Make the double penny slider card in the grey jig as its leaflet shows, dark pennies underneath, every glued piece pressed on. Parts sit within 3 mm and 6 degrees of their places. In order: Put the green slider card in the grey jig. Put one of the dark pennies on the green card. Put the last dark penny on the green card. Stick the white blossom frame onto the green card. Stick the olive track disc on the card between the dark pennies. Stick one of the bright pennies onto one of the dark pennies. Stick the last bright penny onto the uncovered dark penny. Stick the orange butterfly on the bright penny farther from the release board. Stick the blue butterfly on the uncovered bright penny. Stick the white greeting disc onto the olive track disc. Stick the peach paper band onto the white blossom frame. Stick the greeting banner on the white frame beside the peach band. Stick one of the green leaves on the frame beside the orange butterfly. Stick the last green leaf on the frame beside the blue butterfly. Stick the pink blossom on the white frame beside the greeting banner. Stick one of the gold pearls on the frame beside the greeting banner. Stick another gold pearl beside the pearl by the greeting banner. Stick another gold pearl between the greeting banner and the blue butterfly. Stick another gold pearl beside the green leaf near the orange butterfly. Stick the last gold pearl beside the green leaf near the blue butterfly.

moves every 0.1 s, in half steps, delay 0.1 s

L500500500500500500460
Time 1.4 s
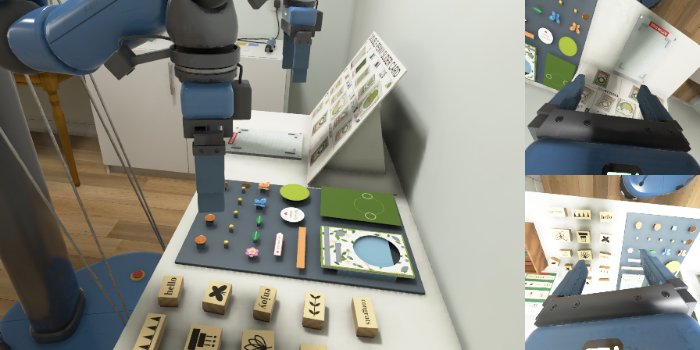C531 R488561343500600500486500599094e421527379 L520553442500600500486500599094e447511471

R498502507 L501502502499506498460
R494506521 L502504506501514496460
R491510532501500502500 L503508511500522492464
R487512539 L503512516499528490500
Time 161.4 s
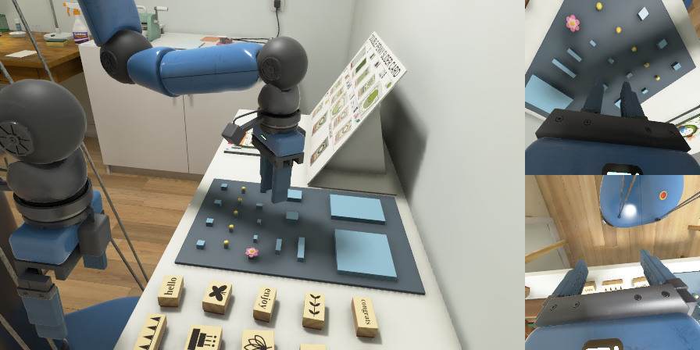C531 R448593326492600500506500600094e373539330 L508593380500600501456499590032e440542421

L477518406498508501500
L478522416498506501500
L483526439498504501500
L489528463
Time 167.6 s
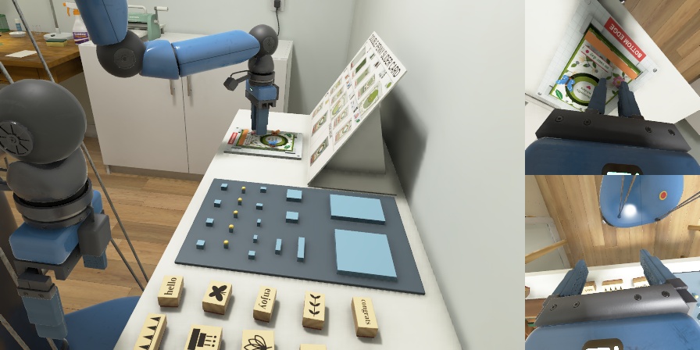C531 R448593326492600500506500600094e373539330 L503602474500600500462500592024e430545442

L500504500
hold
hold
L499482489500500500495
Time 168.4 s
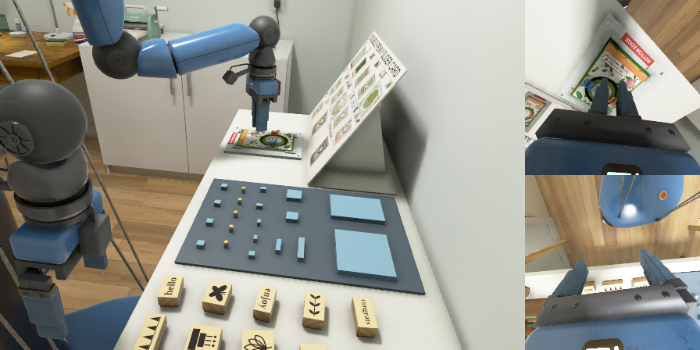C531 R448593326492600500506500600094e373539330 L503594463499600500466500594019e427546439

L492484403499516503500
L492490403498516501500
L492494403498516501500
L492500400498518501500
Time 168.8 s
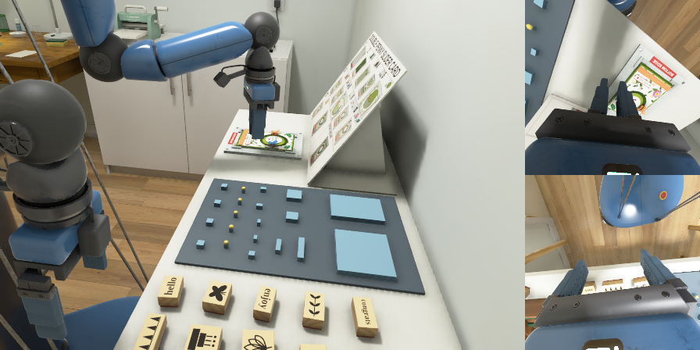C531 R448593326492600500506500600094e373539330 L501591441498600500477499597019e423547436

L492506400498518501500
L491512401499516498500
L491516401499514498500
L493520411499512498500
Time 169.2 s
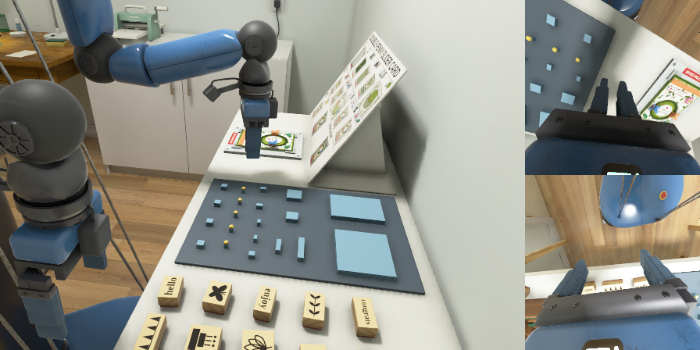C531 R448593326492600500506500600094e373539330 L499594419499600501490499599019e422547435

L496522423496510497500
L496526446497506499500
L497528465
L498526483497502499500
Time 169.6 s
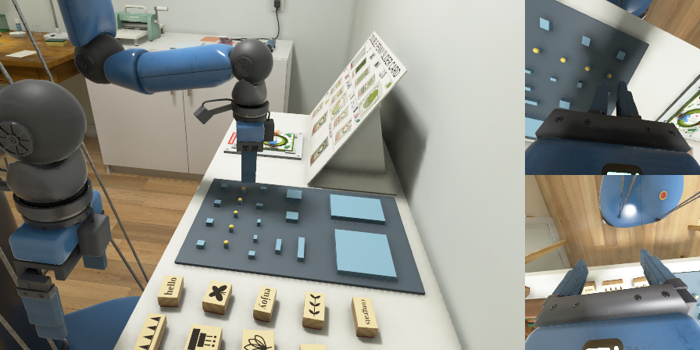C531 R448593326492600500506500600094e373539330 L498599407500600501494499600019e423546433

L500520496
L500514500
L500508500500500500500
L500504500
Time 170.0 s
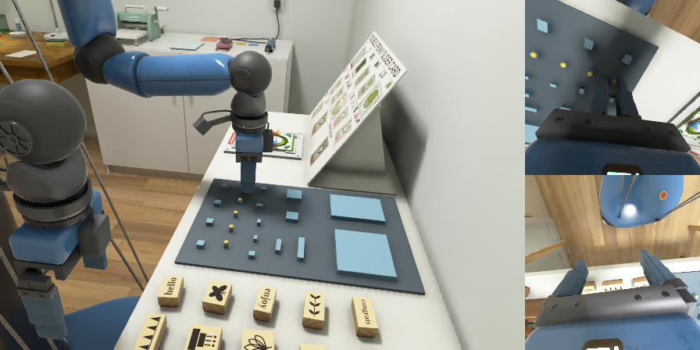C531 R448593326492600500506500600094e373539330 L498603406500600500495500600019e423547434

hold
hold
L500500500500500500481
hold
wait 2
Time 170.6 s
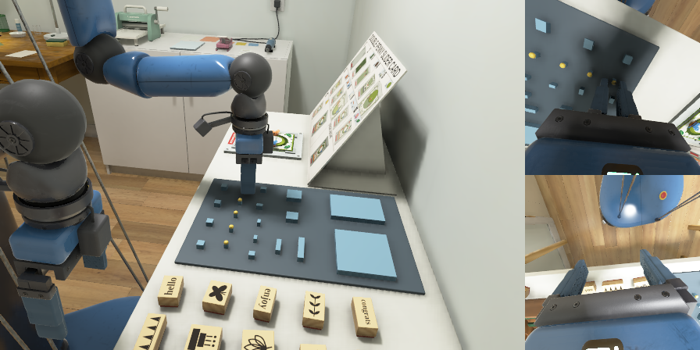C531 R448593326492600500506500600094e373539330 L498603406500600500495500600011e423547433

hold
hold
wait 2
L501474511
L502452529
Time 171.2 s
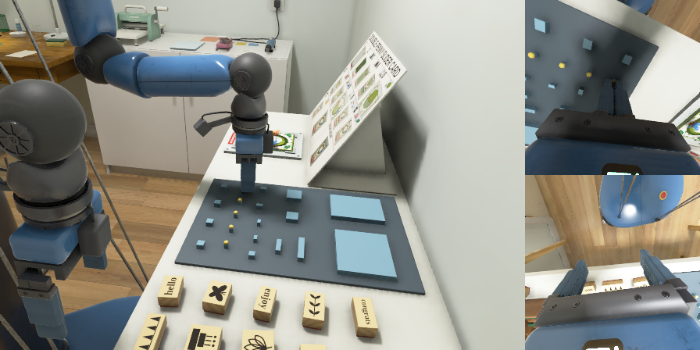C531 R448593326492600500506500600094e373539330 L498602406500600500495500600007e423547434

L503454557
L505464583501500502500
L508476600
L509484606501500502500
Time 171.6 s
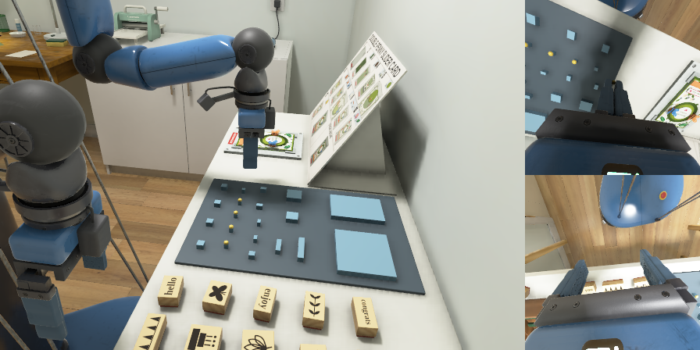C531 R447593326492600501506500600094e373539330 L499593421500600499495501600007e421547435

L510490608
L510494608
L510504608
L509514606
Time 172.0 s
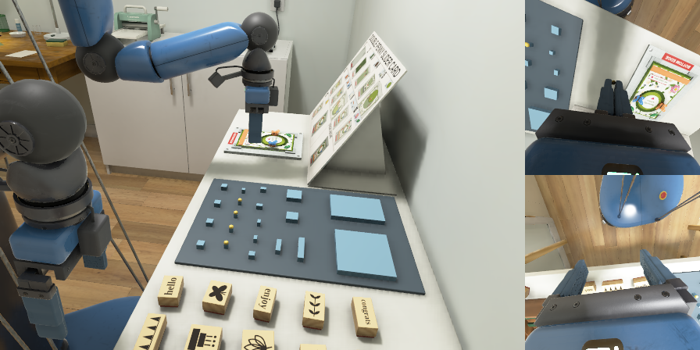C531 R448593326492600501506500600094e373539330 L501591444499600499495501600007e424546437

L508524597
L508530584
L506536558504500498500
L503536532
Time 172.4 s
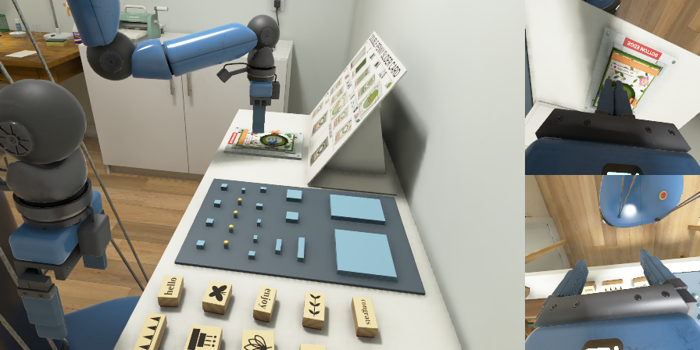C531 R448593326492600501506500600094e373539330 L502597464499600499495501600007e428546440

L500530513
L502522504
L500514500
L500510500
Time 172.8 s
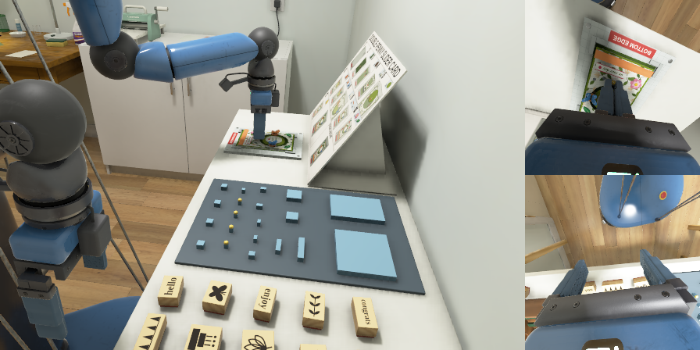C531 R447593326492600501506500600094e373539330 L503603467500600500495500600007e428546440

hold
hold
L500500500500500500510
L499500498500500500506
hold
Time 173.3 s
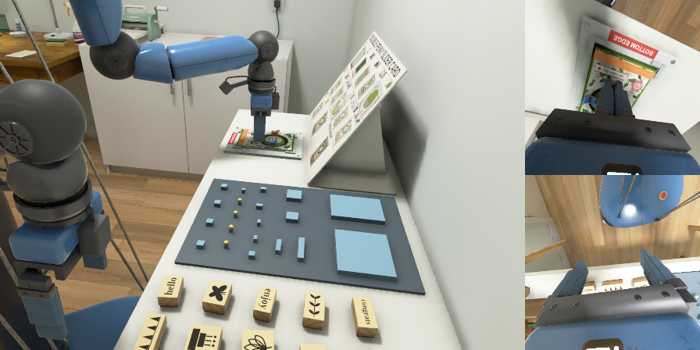C531 R448593326492600500506500600094e373539330 L503604467500600500495500600007e428546440

L500500500
L500498500
L500494500
L499488498
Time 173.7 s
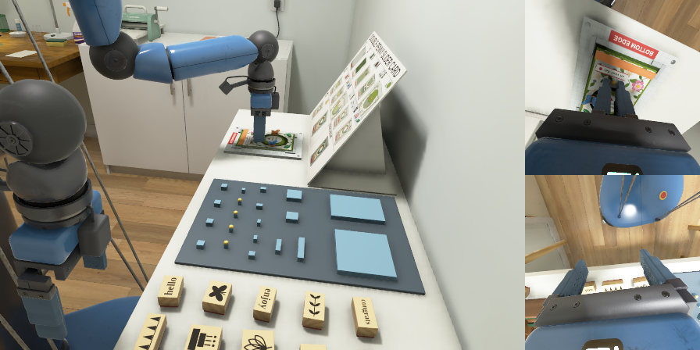C531 R448593326492600500506500600094e373539330 L503603467500600500495500600013e428546440

L501492488
L501498481
L500504487
L500508496
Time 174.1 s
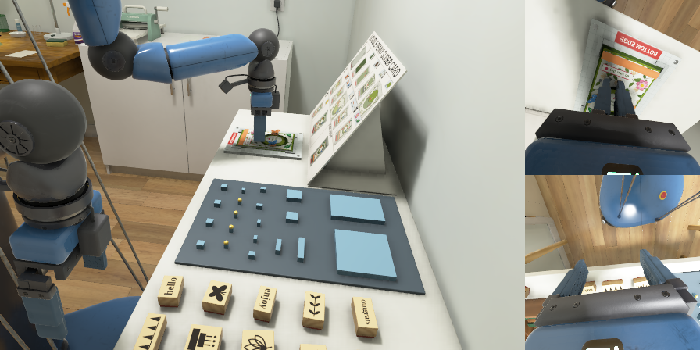C531 R448593326492600500506500600094e373539330 L503602464500600500495500600013e427546439

hold
hold
hold
L499478494499504498507
L499452485499510498500
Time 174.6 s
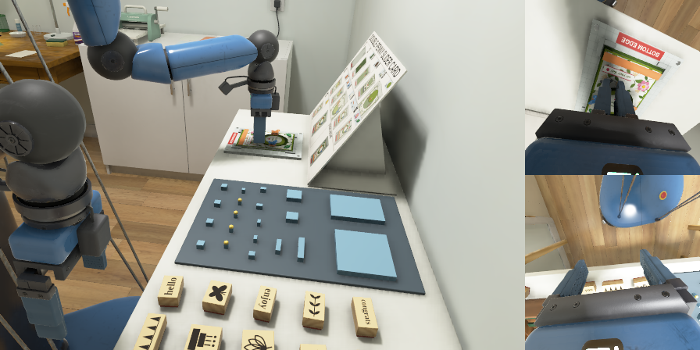C531 R447593326492600500506500600094e373539330 L503602464500600500496500600013e426546439

L499438469501522497500
L495440453501530497500
L493452445501534497500
L494464442501536497500
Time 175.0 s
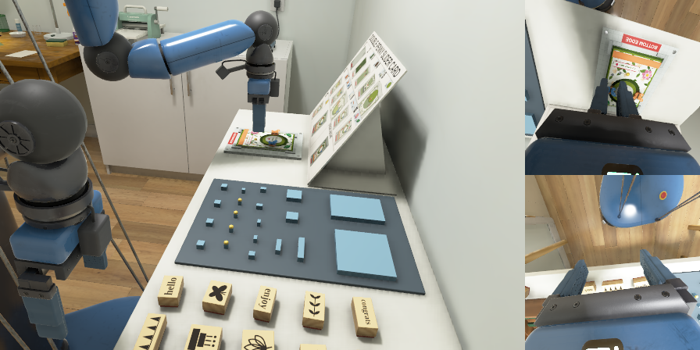C531 R448593326492600500506500600094e373539330 L502590456502600501514499599020e424546438

L497474443499536498500
L495480444499536498500
L493486445500536500500
L494488446500536500500
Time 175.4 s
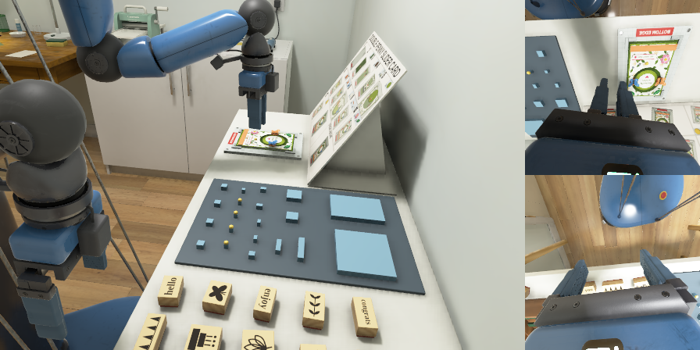C531 R448593326492600500506500600094e373539330 L501584443504600501541498591020e422547436

L494490446499534498500
L493492447499534498500
L493496447500536500500
L493498447500536500500
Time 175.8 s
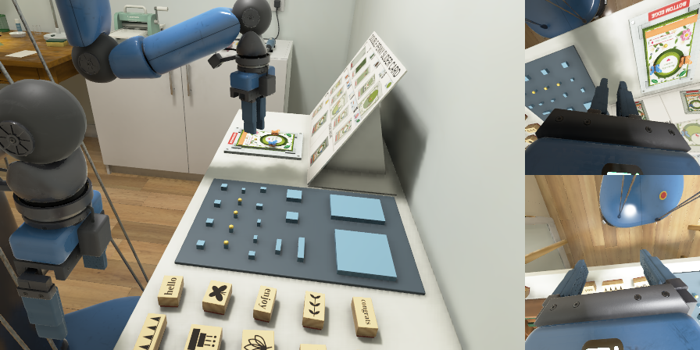C531 R448593326492600500506500600094e373539330 L500582431505600500564497577020e420547436

L493500449500536500500
L493502447501536502500
L493504445501534502500
L493506445500534500500
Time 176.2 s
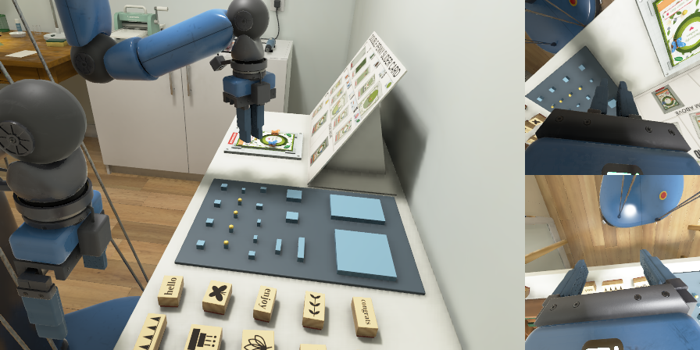C531 R448593326492600500506500600094e373539330 L498582419504600500583497556020e421547435

L493510445500536500500
L492514443499536503500
L492522441499536503500
L491530441501534502500
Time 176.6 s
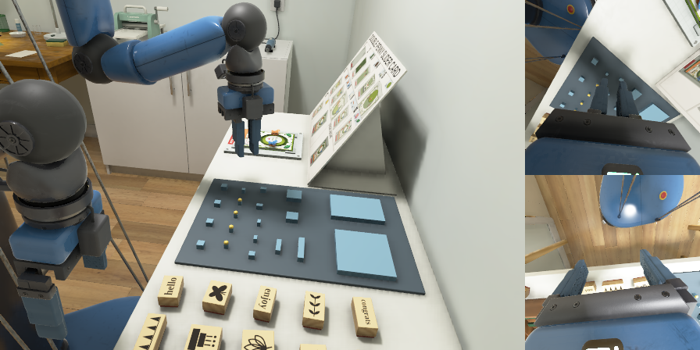C531 R447593326492600500506500600094e373539330 L496585406503600499595498532020e422547433

L490542447502532504500
L492552455500530504500
L495552469499522503500
L498544483500512500500
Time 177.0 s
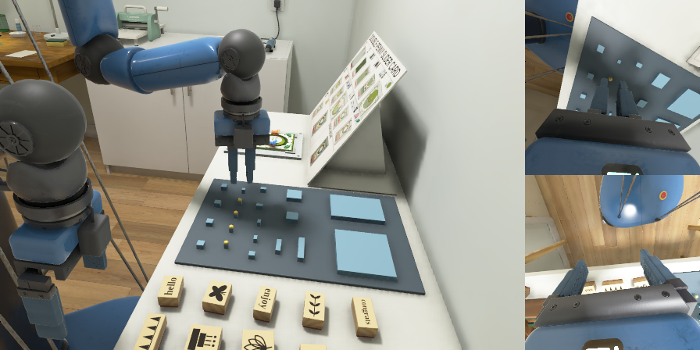C531 R448593326492600500506500600094e373539330 L495595395500600500600500508020e424546432

L499532494
L498520501
L499514503
L500508500
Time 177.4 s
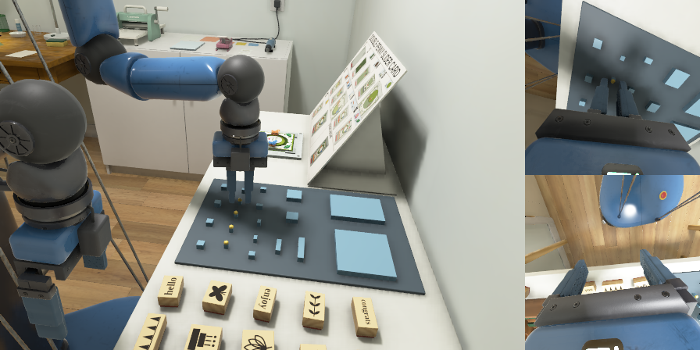C531 R448593326492600500506500600094e373539330 L494602394500600500600500505020e424546432

hold
L500500500
hold
hold
L500500500500500500481
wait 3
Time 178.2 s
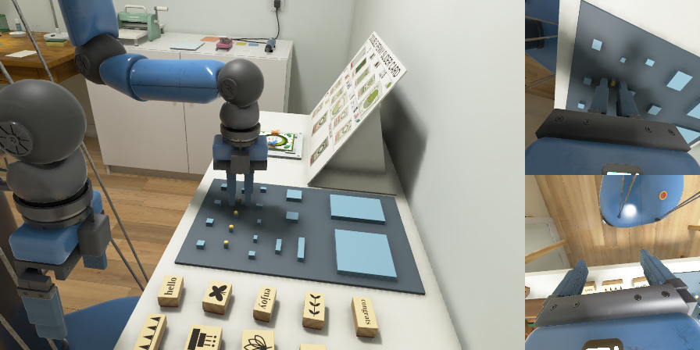C531 R448593326492600500506500600094e373539330 L494603394500600500600500505020e424546432

hold
hold
hold
hold
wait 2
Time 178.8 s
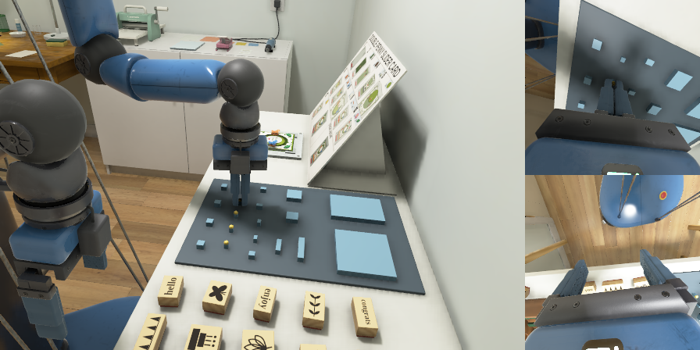C531 R448593326492600500506500600094e373539330 L494603394500600500600500505006e424546432

L499478512501500502500
L500456525
L504454550500500504500
L504464577502500508500
